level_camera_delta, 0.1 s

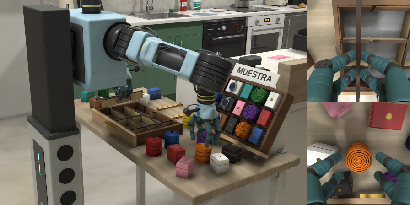R 179 576 1330, 0 100 0, -55 0 83, 55, tips 19 -36 131, 19 35 131, -19 35 131, -19 -35 131. L -131 560 1752, 4 100 1, 55 -1 -83, 0, tips 19 7 130, 19 -8 131, -19 -8 131, -19 7 131. Base. Camera 662, 0 32 95, 100 -1 0

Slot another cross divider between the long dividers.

R500500500500500500501t500500500i500500500m500500500r500500500 L512510475500500498500t500475483i500538470m500538470r500463470 B500500500
